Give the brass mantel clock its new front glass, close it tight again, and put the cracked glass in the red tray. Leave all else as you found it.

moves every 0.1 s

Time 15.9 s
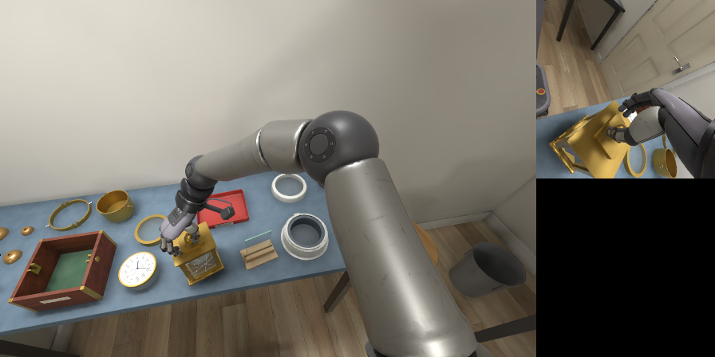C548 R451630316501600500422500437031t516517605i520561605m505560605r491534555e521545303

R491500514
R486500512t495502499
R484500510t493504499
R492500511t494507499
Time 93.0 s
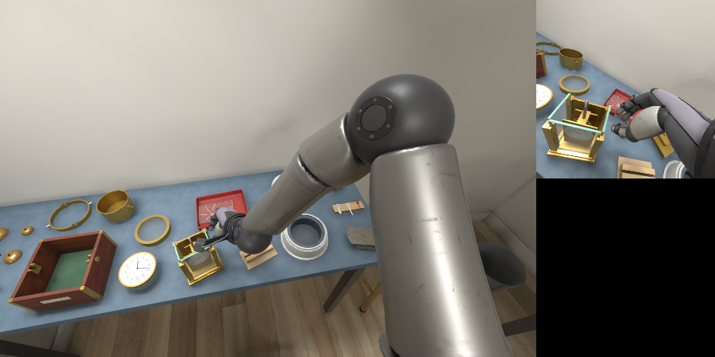C548 R468633327455589498484495599014t512526605i521553606m505553606r492533555e531533298

R539510544499522507500
R539511543500522506500
R539511543500523506500
R538511542500522506500
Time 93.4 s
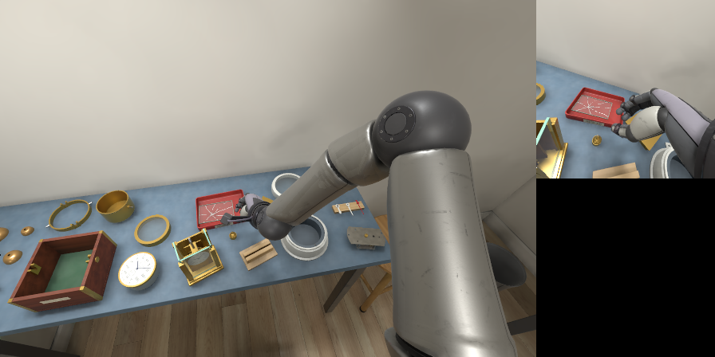C548 R482636343449585510512495599014t512526605i521553606m505553606r492533555e541539302

R538511543500522507500
R538510543500522507500
R537511542499522507500
R534516538499520506500
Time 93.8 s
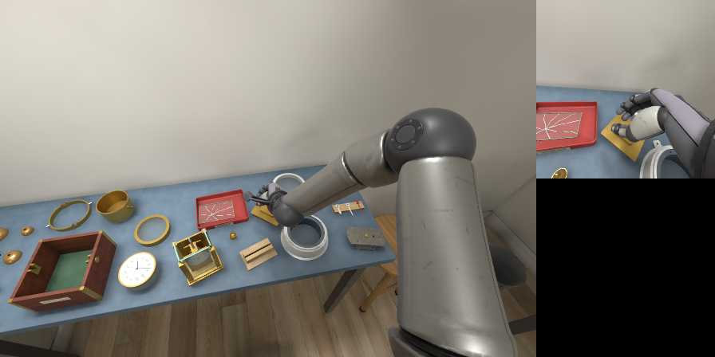C548 R496640359446581524538498592014t512526605i521553606m505552606r492533555e548546305

R529521533500518505500
R520525522500512503500
R509525511
R502518502
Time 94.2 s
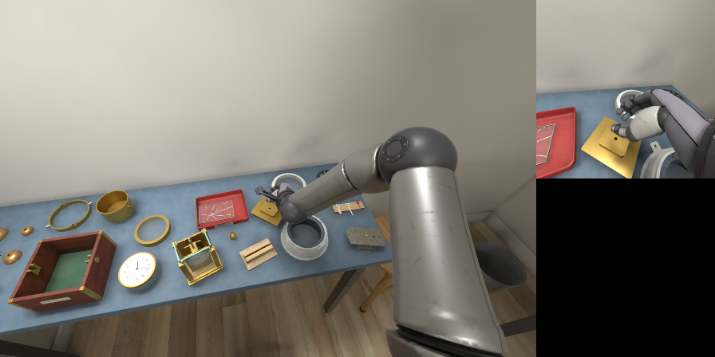C548 R502648366447579530550500587014t512526605i521553606m505552606r492533555e550554308

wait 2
R499499499
hold
Ri499500500
Rt500496501i499505501m500497498
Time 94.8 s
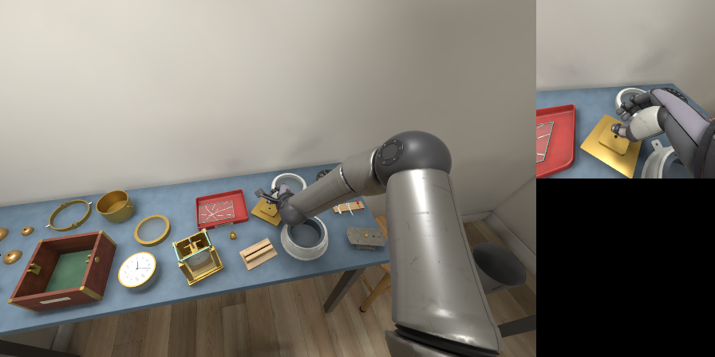C548 R503651366447579531550500587014t512526605i520553606m505552605r492533555e550556308

Rt500485502i498517502m499488487
Rt500473501i495528500m499485473
Rt501470498i496529497m500490466
Rt501478496i495519496m501496475
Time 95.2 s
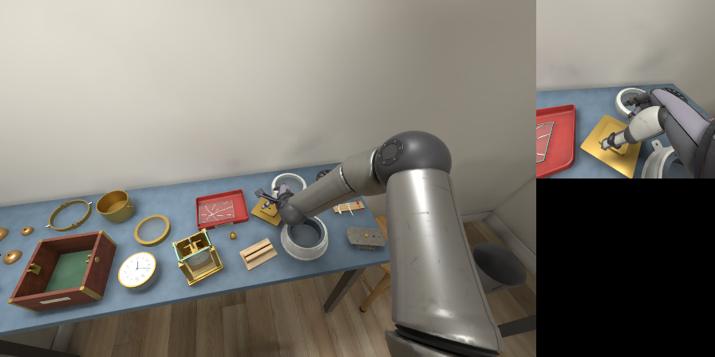C548 R502651366447579531550500587050t513497605i516584606m504537573r492533555e550556308

hold
Rm501499495
Rm500500496
hold
hold
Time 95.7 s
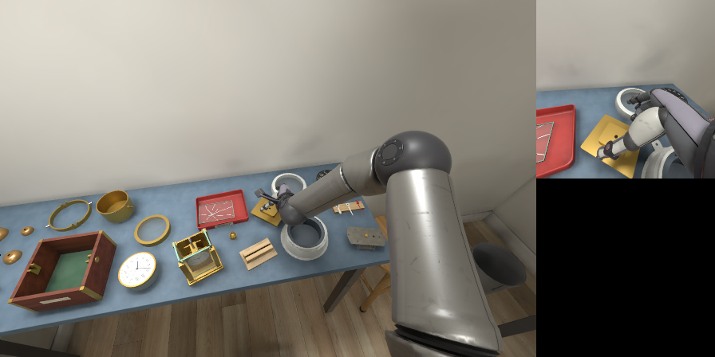C548 R502650366447579531550500587060t513490603i513589604m505536563r492533555e550556308

hold
R499507499500501500500t500505502i500498501
R499515499t500517502i500490502
R499521499i500489501
R499523499i500488500
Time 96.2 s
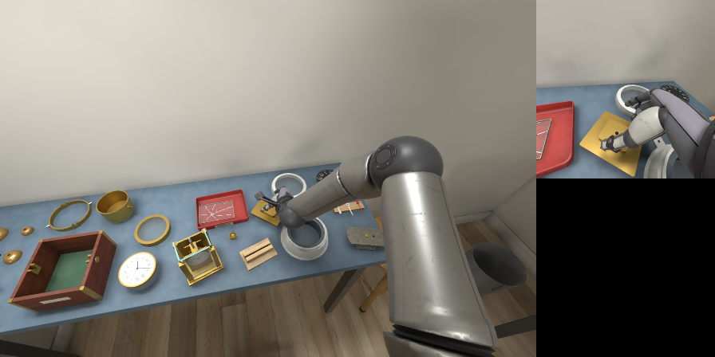C548 R502655366447579531551500586042t513503605i513580606m505536563r492533555e549560309

R499521499t500499500i500497500
R499519499t500510499i500488500m500500498r500501498
R499514499t500502499i500497500m500500499r500501500
R500511499t500511499i500489499m500500498r500500499
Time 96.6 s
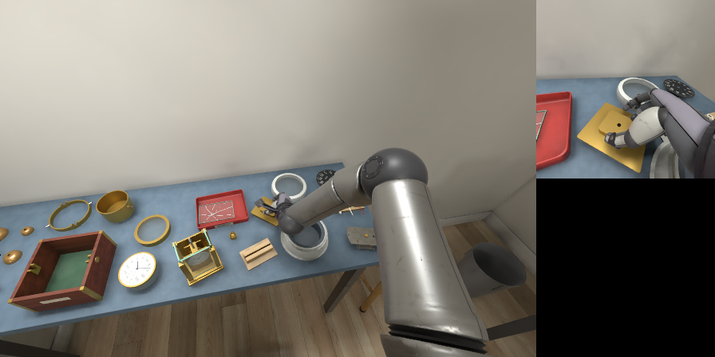C548 R502662366447579531551500586030t513510605i513569606m505536562r492534554e548566311

R500508499t499497500i499502500m500500501r500500501
R500505499
Rt499495500r500500501
R499501499
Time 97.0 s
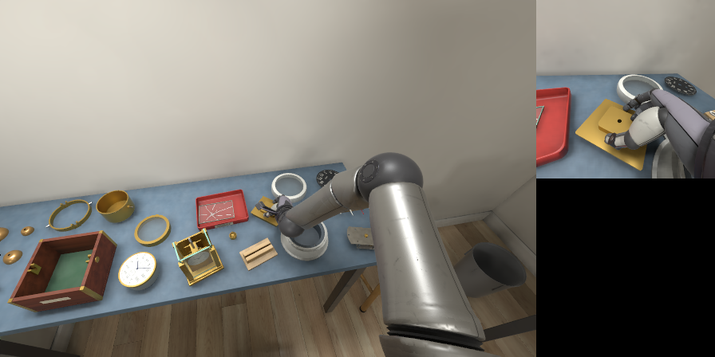C548 R503664366447579531551500586033t512508605i512571606m505536562r492534555e547568311

Rt500499500
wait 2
R499500500t500505500i500496500
R499501500
Rt500505500i500496500
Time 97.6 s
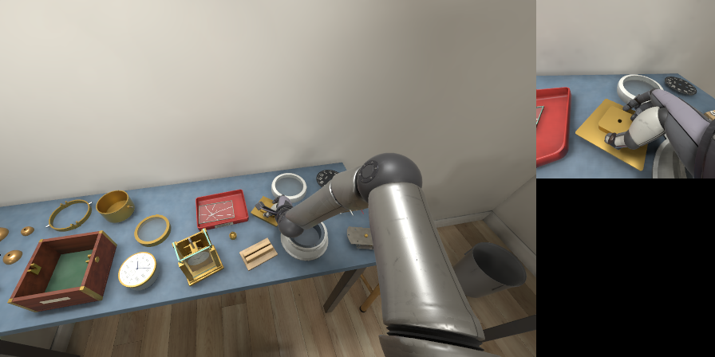C548 R502665366447579531551500586031t513509605i512569606m505536562r492534555e547569311

Rt499500500i500495500
Rt500499500
Ri500495500
Ri500494500
hold
Ri500493500
Rt500509499i501490498m500500499r500500499
R499501498500500500500t501519497i502482495m500500497r500500497
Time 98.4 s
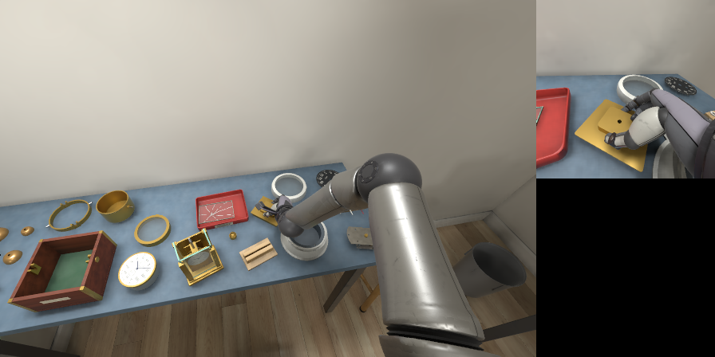C548 R502665367447579531551500586027t513509605i513562606m505536562r492534555e547569311

Rt502526495i503475492
Rt501525495m500500497r500500498
Rt501525495i503474492m500500497r500500498
Rr500500498
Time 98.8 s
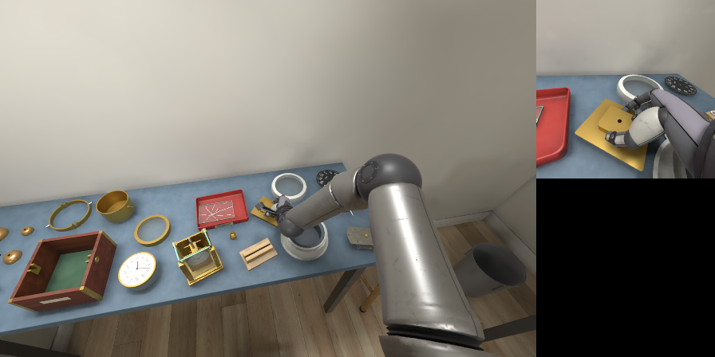C548 R502665366447579532551500586025t514511604i513562605m505537558r492534552e547569311

R499499499i503475492m500500497r500500498
R499490498
R499478498i502474492m500500498r500500498
R498460499m500500498
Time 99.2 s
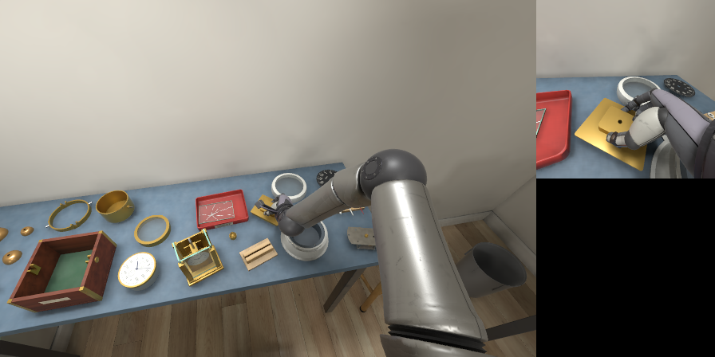C548 R502661366447579531551500586025t511511604i512562605m505537555r492534549e548566310

R496447496501498500500
R487443488500492500500t504526495m500501498r500501498
R478447479500486500500
R470458473500482500500
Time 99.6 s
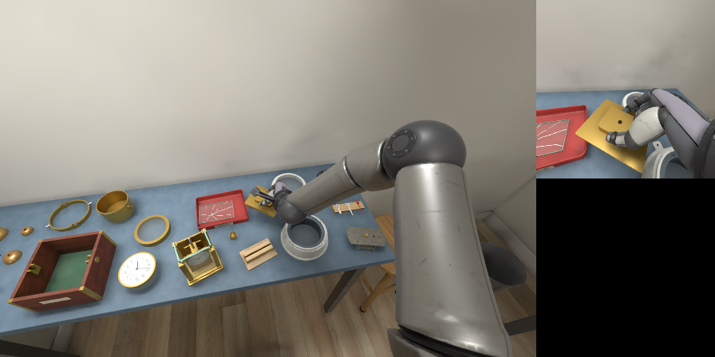C548 R497643362444579525541500591026t512511605i512561605m505537553r492535547e550551307

R466467469500479500500
R463472467500478500500t503526494r500501499
R462474467500477500500
R462474467500477500500
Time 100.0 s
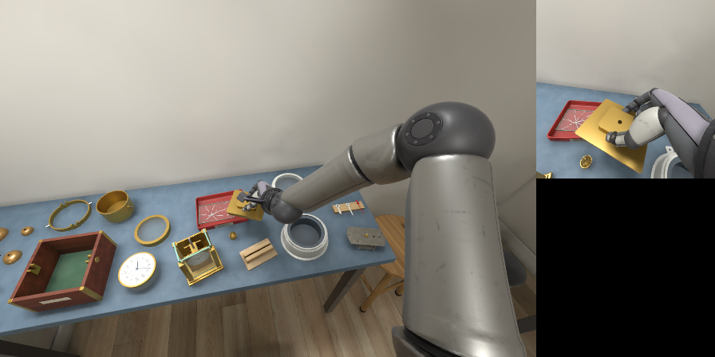C548 R484633350439579510516500599026t512511605i512561605m505538553r492536546e550543303

R463475467500477500500
R463474467500477501500
R463475467500477501500
R463474467500477501500
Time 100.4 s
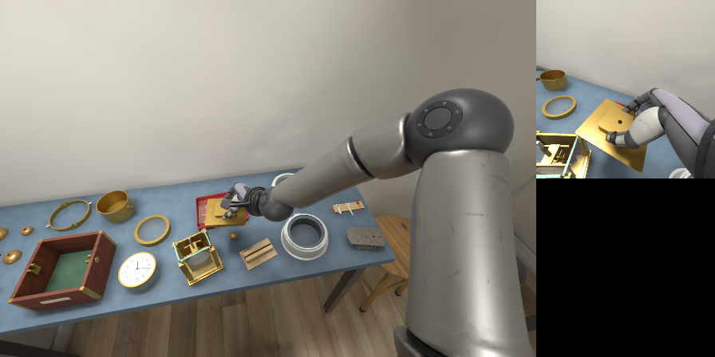C548 R473626340438579494491500600026t512511605i512562606m505538553r492536546e549537300

R462475467500477500500
R462474467500477500500
R463477468500478500500
R467490471500480500500
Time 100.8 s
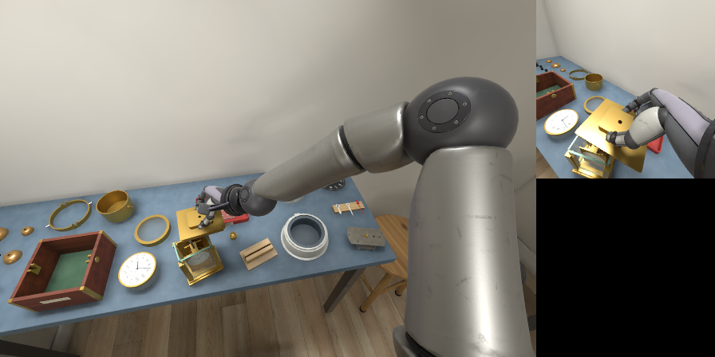C548 R458617326443579476461500592026t512511605i512562606m505538553r492536546e546534298

R472507475500483500500
R482519484
R491521493500495501500
R498515497
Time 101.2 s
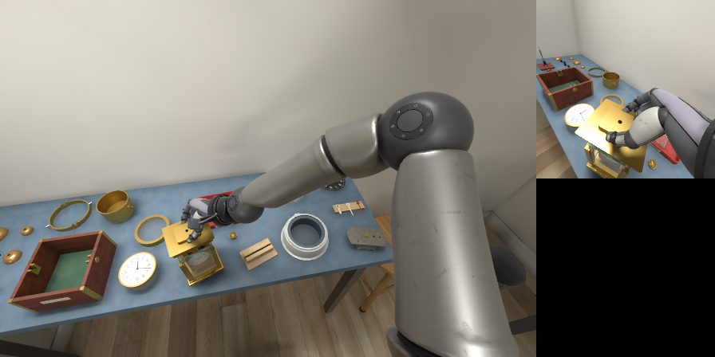C548 R452623321447579469450500586026t512511605i512562606m505538553r492536546e543539302

hold
hold
Rt501525494
hold
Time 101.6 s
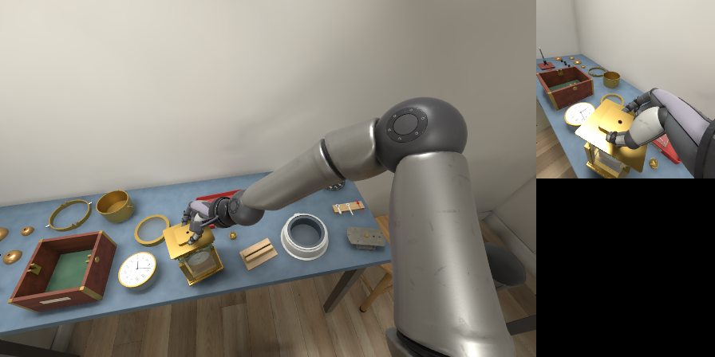C548 R452624321446578469449500586026t512511604i512562606m505538553r492536546e543542303

hold
hold
hold
hold
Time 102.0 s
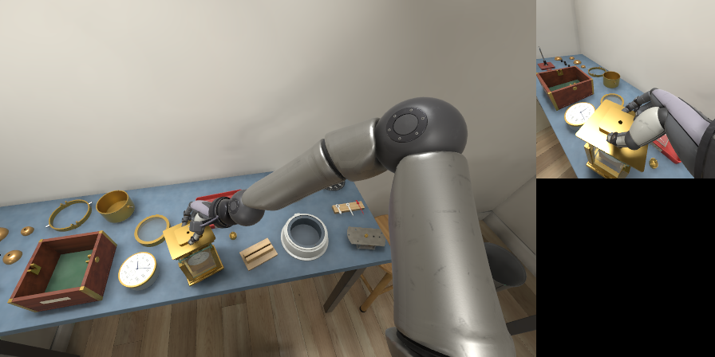C548 R452624321446578469450500586026t511511604i512561606m505538553r492536546e543542303

hold
Rt504525495
R500498499
hold
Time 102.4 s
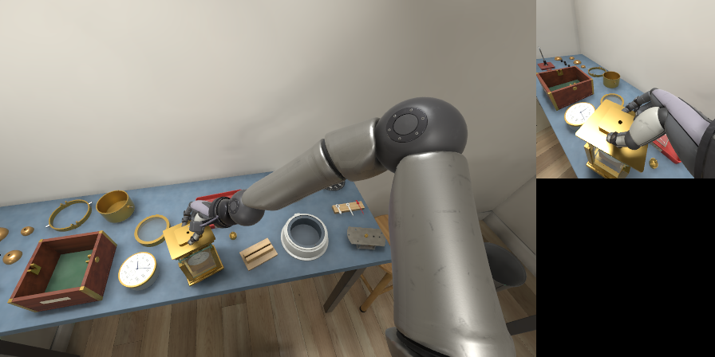C548 R452624321446578469450500586026t511511604i512561606m505538553r492536546e543541303

hold
R500499498500500499500
R498501498500501498500
R497503497500501497500
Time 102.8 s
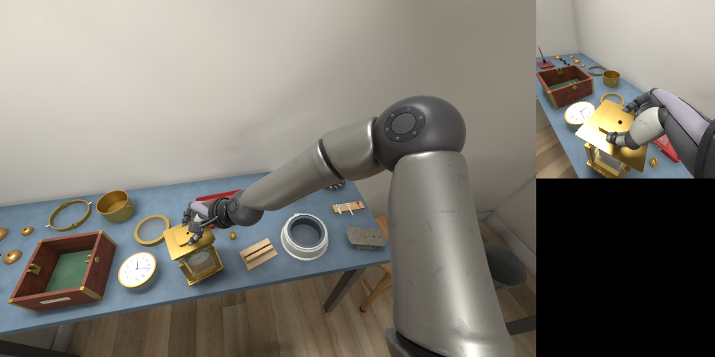C548 R452624321447579469450501587026t511511604i512561606m505538553r492536546e542541303

R497504498
R498504499
R499505499
R500505499
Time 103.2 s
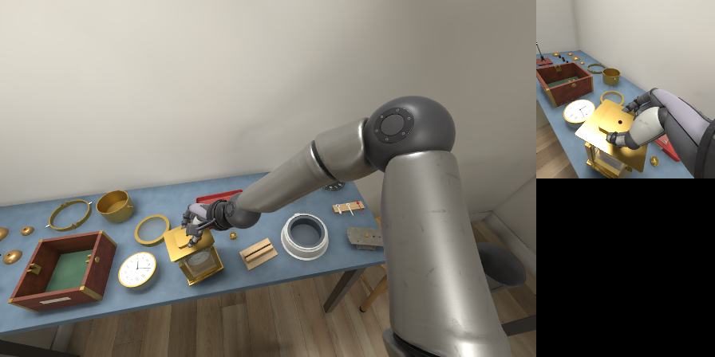C548 R451627321448580469450501587026t511511604i512561606m505538553r492536546e539541303

R500505499
R500505499
R500505499
R500505499
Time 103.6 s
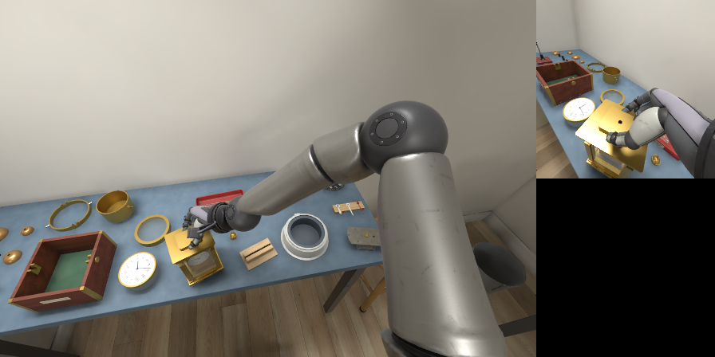C548 R451629321448580469450501587026t511511604i512561606m505538553r492536546e539543304

R500505499
R500505499
R500505499
R500505499
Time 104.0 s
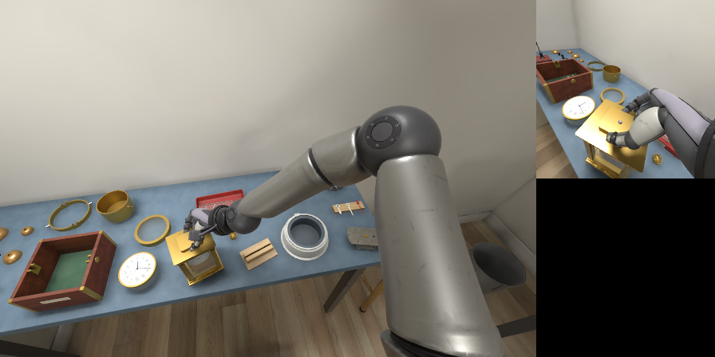C548 R451631320448580469450501587026t511511604i512561606m505538553r492536546e539545305

R500505499
R500504499
R500502499
hold
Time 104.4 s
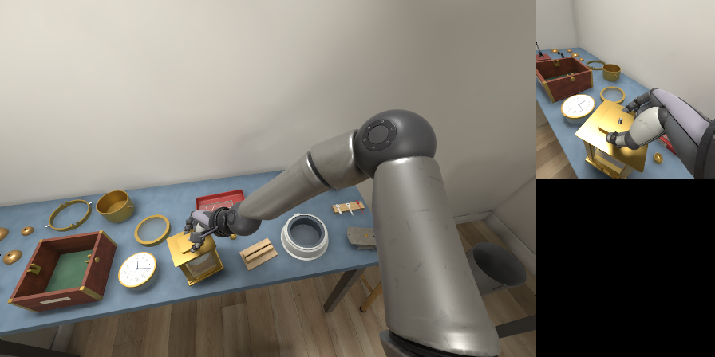C548 R451633321448580469450501587026t512511604i512561605m505538553r492536546e539547306

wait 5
R499501499t502513498i502487497
Rt500501500i500499500
Rt500499500i500502500
R499499499t500498500i500503500
R500494499t500497500i500504500
R499487499t500494500i500510500m500499502r500499502
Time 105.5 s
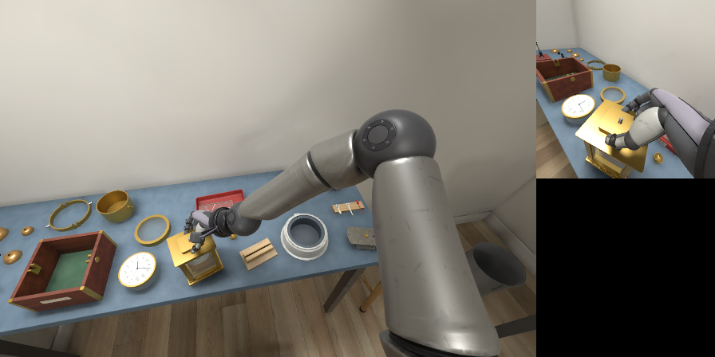C548 R451633321448580469450501587031t512507604i512565606m505538553r492536546e539547306

R499476499t501489500i501515500m500500505r500498505
R499468499t501493500m500500505r500498505
R500465499t501497500i501506500m500500505r500499505
R500468499m500500505r500500504
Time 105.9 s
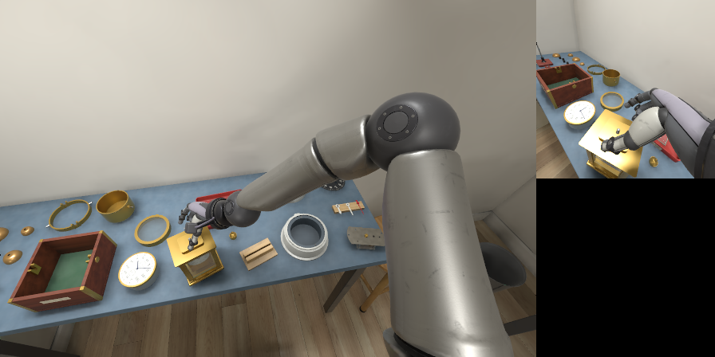C548 R451623321448580469450501587046t512499605i513579606m505537558r492534552e540538302

R500479499t500501500r500500503
Ri500499500m500500502r500500502
R499497499
hold
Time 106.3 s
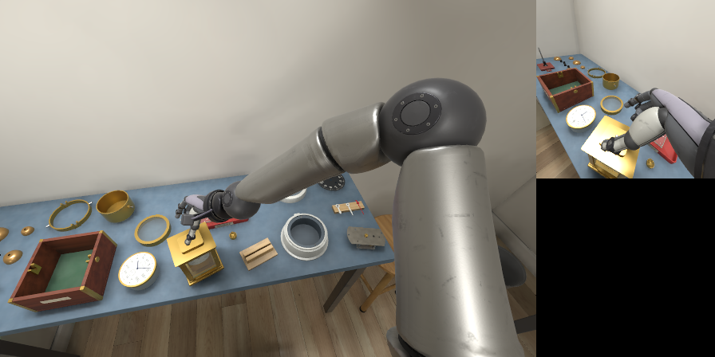C548 R451618321448580469450501587045t512500605i513578606m505537562r492534555e540534299

hold
hold
Rt500499500i501502500m500500504
Rt500496500i503506500m499504520
Rt500493499i505509499m499524537
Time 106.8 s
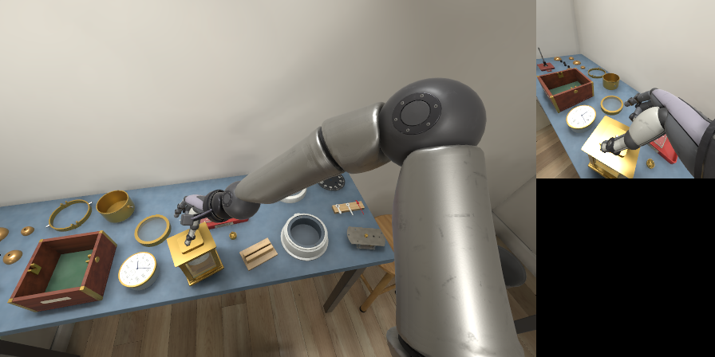C548 R451618320448580469450501587051t512497604i515583606m504538576r492534555e540534299

Rt500492499i506508499m500544536
Rt500494499i502504499m501543521
Ri502502499m501531505
hold
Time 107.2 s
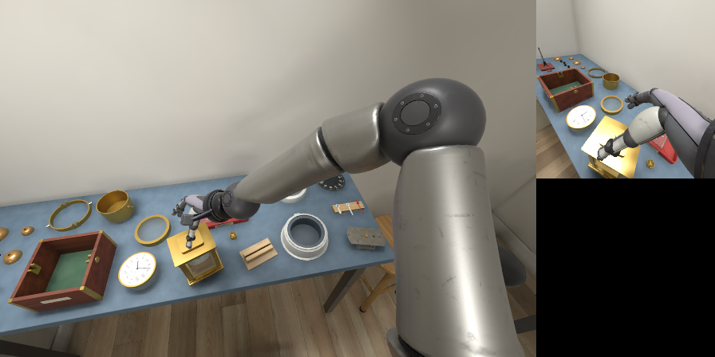C548 R451618320448580469450501587081t512490603i519587605m505586605r492534555e540534299

hold
R501500502501497499500t500503501i501497500m500495500
R503501504503492499500t500511501i500489500m500487500
R505503506506487499500m500487500
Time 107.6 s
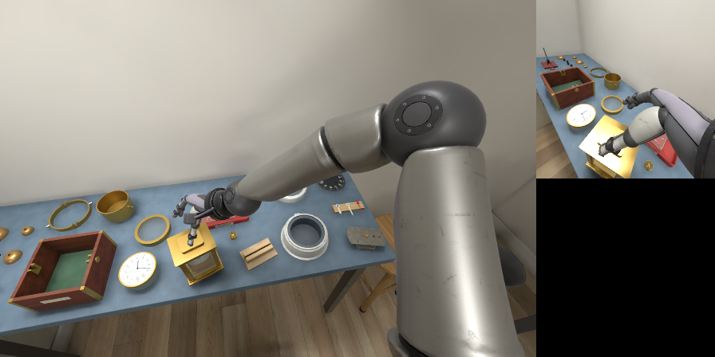C548 R452618321451581468445500584069t512497605i520578607m505579605r492534555e541535300

R506504508508483499500t500512500m500488500
R507505509508481499500t500509500m500495500
R508505509509480499500t500505500i500496500m500496500
R508505509509479499500i500498500m500499500
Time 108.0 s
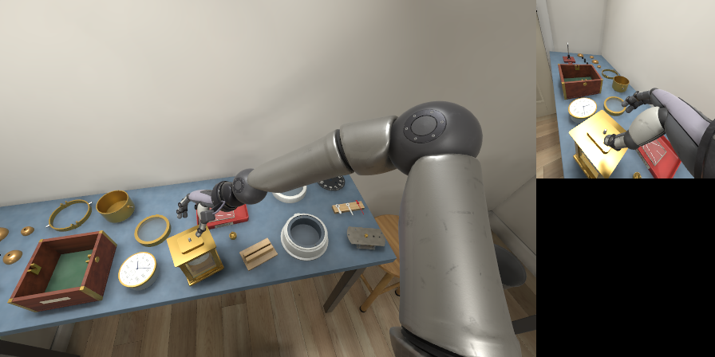C548 R455620324459585466427493568053t512506605i519573605m505571605r492534555e548543304

R508505509509479498500t501509500i500494500m500495500r500500499
R507505509509479498500t500503500i500499500m500498500r500500501
R507505509509479498500t501512499i500494500m500494499r500500499
R507504509509479499500t500497500i501500500m500502500r500500501
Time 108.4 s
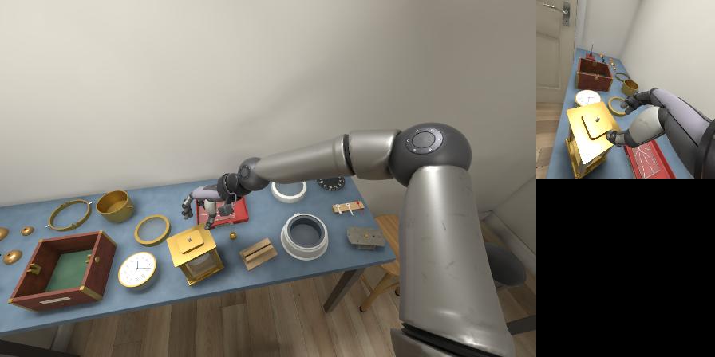C548 R458622328470589466412488546040t513515604i520568605m505567605r492534555e552552307

R508504508509480499500
R508504508509480499500i500502500
R507505508509480498500
R507505508509479498500
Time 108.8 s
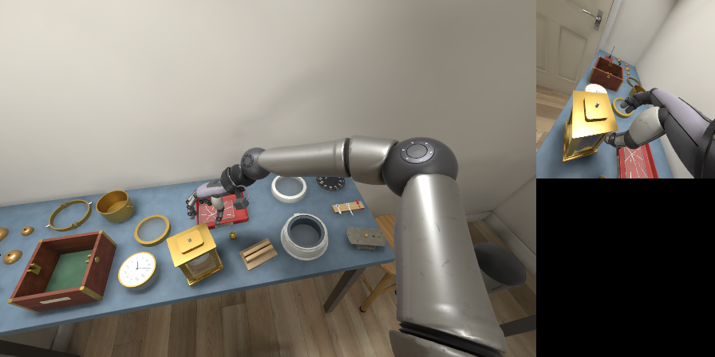C548 R461624331480593470403486521049t513509605i520570605m505570605r492534556e553559308

R507505508509479499500
R507505508509479499500
R507505508509479499500
R507505508509480498500
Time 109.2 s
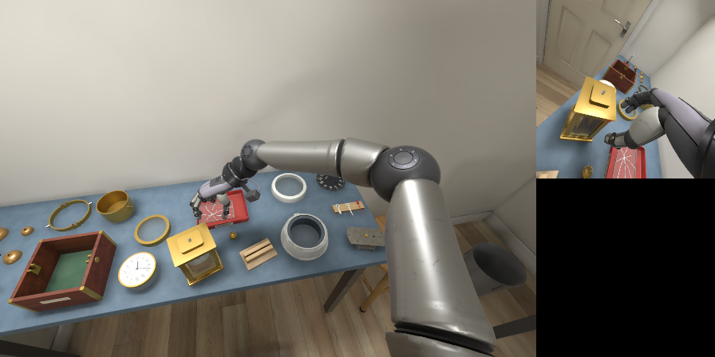C548 R465626335488597477401486494049t513508605i520570605m505570605r492534556e551564310

R507504508509480498500
R508505507509479498500
R508504507509479498500
R508505507509479498500
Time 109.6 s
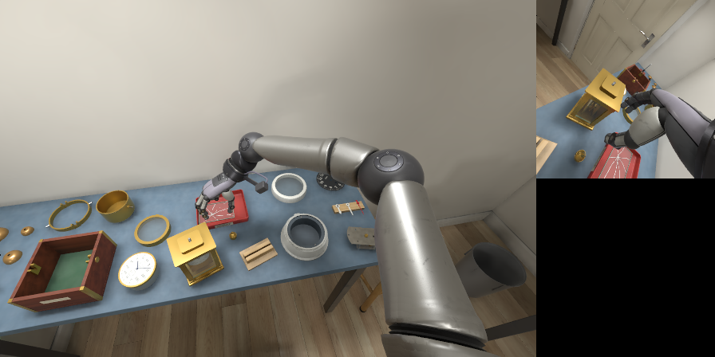C548 R468628338495599486406491467049t513508605i520570605m505570605r492534556e547566311

R508505508509480498500
R507506508509480499500
R507509507509480499500
R507525506508482499500
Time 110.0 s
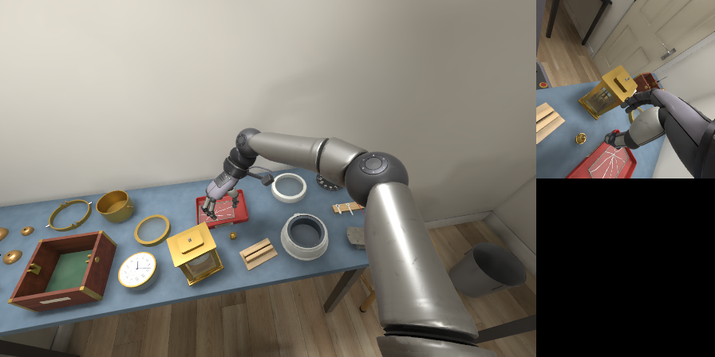C548 R471631341499600496417497445049t513508605i520570605m505570605r492534556e542568311

R506541504506486499500
R503553502504491499500
R501555501
R500548500
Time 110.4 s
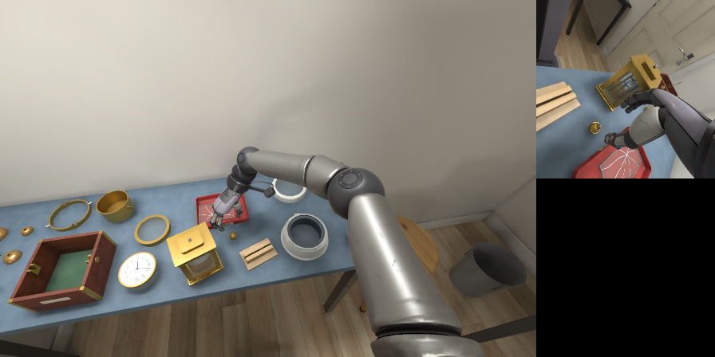C548 R472647343500600500423500436049t513508605i520570605m505570605r492534556e537577311

R500536499
R500520498
hold
hold
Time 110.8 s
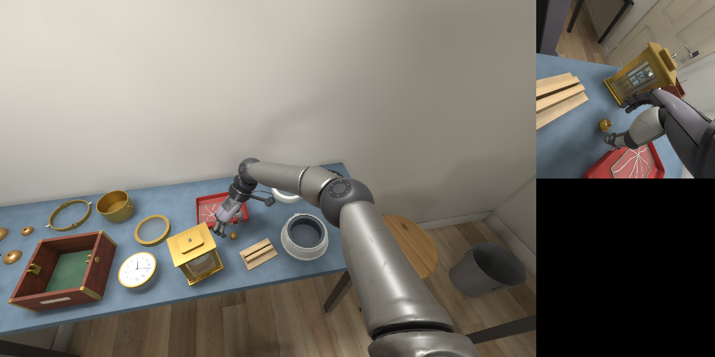C548 R472657343500600500423500436049t513508605i520570605m505570605r492534556e535583311

hold
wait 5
R500507499t500505500i500495500m500495500
R500516499
R500523499t500505500i500495500m500495500
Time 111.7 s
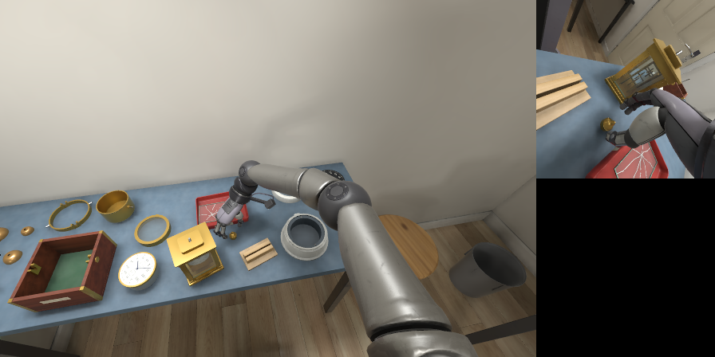C548 R473660343500600500423500436041t513512605i520566605m505566605r492534556e534585311

R500525499t500504500i500495500m500495500
R500523499t500504500i500495500m500495500
R500518499t500504500i500495500m500495500
R499511499t500504500i500495500m500495500
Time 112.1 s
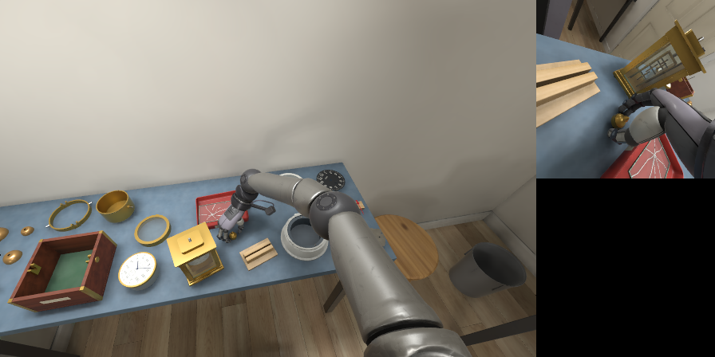C548 R473668343500600500423500436031t513517605i520560605m505560605r492534556e531591309

Rt500505500i500495500m500495500
Rt500505500i500494500m500495500
R500499499t500506500i500494500m500495500
Rt500505500i500494500m500495500
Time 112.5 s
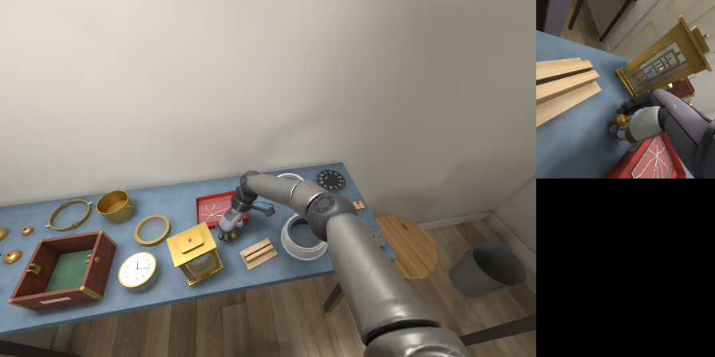C548 R473669343500600500423500436019t513522605i520554606m505554605r492534556e530592309

Rt500500499i500498500m500495500
Rt500505498i500498499m500499499r500500499
Rt500510497i499496498m500498498r500500498
Rt501511498r500500497
